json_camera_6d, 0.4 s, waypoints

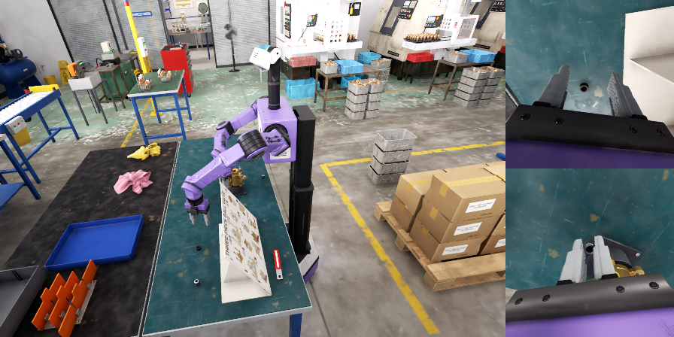R -156 100 1458, 4 83 55, -66 -39 64, 16. L -242 247 1246, 6 83 55, 98 5 -19, 57. Base. Camera 982, -6 -83 -55
{"right": {"position": [-0.156, 0.100, 1.458], "rotation": [-0.747, 0.390, -0.538, -0.663, -0.390, 0.639], "gripper": 0.016}, "left": {"position": [-0.242, 0.247, 1.246], "rotation": [0.191, -0.552, 0.812, 0.979, 0.053, -0.195], "gripper": 0.057}, "base": [0.000, 0.000, 0.000]}

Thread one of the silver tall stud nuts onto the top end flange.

{"right": {"position": [-0.149, 0.016, 1.416], "rotation": [-0.219, 0.551, -0.805, -0.976, -0.110, 0.190], "gripper": 0.000}, "left": {"position": [-0.242, 0.247, 1.246], "rotation": [0.191, -0.552, 0.812, 0.979, 0.053, -0.194], "gripper": 0.057}, "base": [0.000, 0.000, 0.000]}
